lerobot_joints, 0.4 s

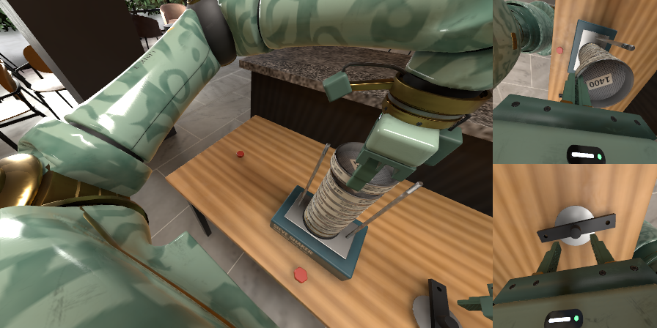R joints 100 63 -111 111 -123 83 109, 449 -324 93, 0 -1 -100, -99 -12 0, 56. L joints 119 16 -82 106 152 -120 44, 394 14 361, -1 0 -100, 100 1 -1, 3. Torso joints 262. Base. Camera 159 50 575, 51 43 -74, 64 -77 0
{"right_j1.pos": 99.9, "right_j2.pos": 63.1, "right_j3.pos": -111.5, "right_j4.pos": 111.0, "right_j5.pos": -122.9, "right_j6.pos": 82.6, "right_j7.pos": 109.3, "right_grip.pos": 51, "left_j1.pos": 119.4, "left_j2.pos": 16.0, "left_j3.pos": -82.0, "left_j4.pos": 105.7, "left_j5.pos": 152.2, "left_j6.pos": -120.1, "left_j7.pos": 43.8, "left_grip.pos": 3, "t1.pos": 262.1, "forward.pos": 0.0, "left.pos": 0.0, "turn_left.pos": 0.0}

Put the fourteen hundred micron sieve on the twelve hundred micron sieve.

{"right_j1.pos": 99.6, "right_j2.pos": 62.9, "right_j3.pos": -111.5, "right_j4.pos": 110.7, "right_j5.pos": -122.8, "right_j6.pos": 82.2, "right_j7.pos": 109.3, "right_grip.pos": 51, "left_j1.pos": 115.7, "left_j2.pos": 14.4, "left_j3.pos": -81.5, "left_j4.pos": 101.3, "left_j5.pos": 148.6, "left_j6.pos": -122.1, "left_j7.pos": 41.8, "left_grip.pos": 0, "t1.pos": 263.7, "forward.pos": 0.1, "left.pos": 0.1, "turn_left.pos": 0.0}
